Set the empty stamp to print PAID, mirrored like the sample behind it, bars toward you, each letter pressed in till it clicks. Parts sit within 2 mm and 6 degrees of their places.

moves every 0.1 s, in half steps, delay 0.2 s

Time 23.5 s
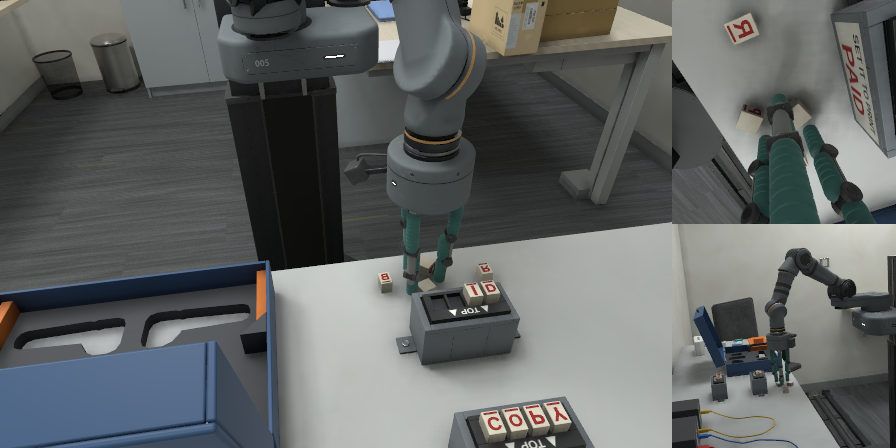C538 R523618370500600500547501412038e504495397

hold
R500500500
hold
R500500500500500500462
hold
R500500500500502500500
hold
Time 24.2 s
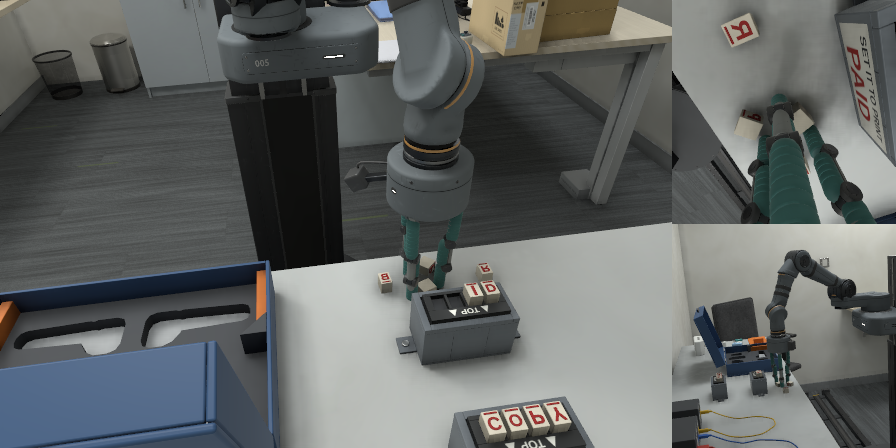C538 R523620370500600500547500412038e504497396

R500500500500504500500
R500498500
R500492500
R500478500499504497500
R501466498501508496500
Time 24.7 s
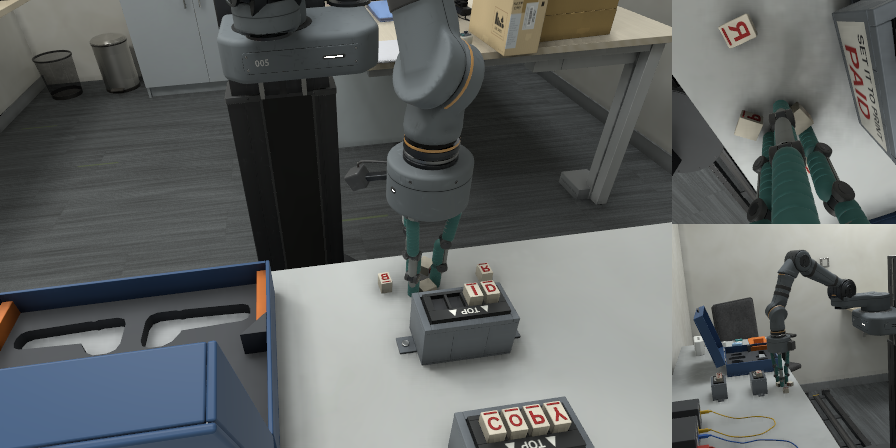C538 R523620370500600500546500411026e504496397

R502460494503518488500
R502460489505528482500
R500460486508538474500
R502458482514548469500
R505458479520554463500
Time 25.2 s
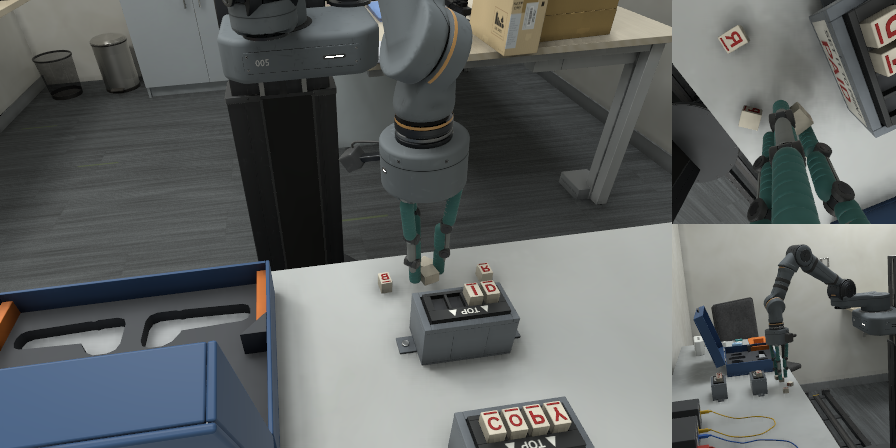C538 R523611368508600501533498406026e498491398

R505460475524558461500
R505464472530558460500
R505468472534558460500
R505474472538556463500
R504476469542554463500
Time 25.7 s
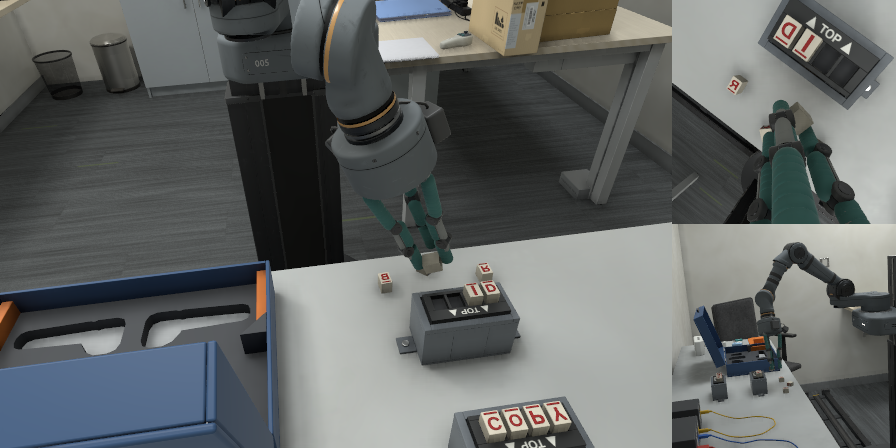C538 R524601364537593506490510401026e480489395

R504480469546548464500
R503482471549546463500
R505486472551544464500
R505488472555540465500
R505492472559534467500
